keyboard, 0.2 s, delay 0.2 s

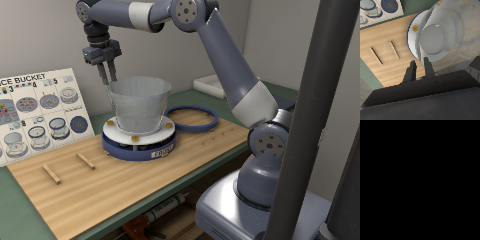R -226 286 914, 14 98 14, 69 -20 70, 22. Base. Camera 583, 2 42 91, 100 -4 0

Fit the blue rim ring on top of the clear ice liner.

> d39 f4 w21 k2 q6 j1 z14
